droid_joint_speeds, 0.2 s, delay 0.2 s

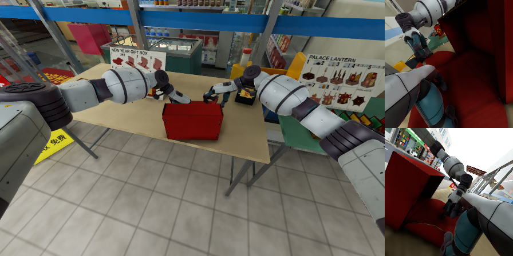R joints 93 37 -62 71 120 -67 -71, 833 -114 877, 2 36 -93, 2 93 36, 26, tips 24 27 131, 24 92 135, 9 55 93. L joints 111 30 -96 69 122 -57 -66, 832 57 802, 0 -2 -100, 2 100 -2, 30, tips 24 -24 133, 24 -93 135, 9 -55 93. Torso joints 396. Base. Head 0 48. Camera 223 0 1346, 67 0 -74, 0 -100 0

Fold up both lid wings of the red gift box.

[-0.20, -0.12, 0.15, -0.07, 0.20, 0.11, -0.23, 0.93, 0.000, 0.020, -0.004, 0.004, -0.021, -0.004, 0.000, 0.002, -0.011, 0.01, 0.02, 0.00, 0.03, -0.01, 0.01, 0.01, 0.70, 0.000, 0.000, 0.000, 0.000, 0.000, 0.000, 0.000, 0.000, 0.000, -0.001, 0.000, 0.000, 0.00, 0.00, 0.00]
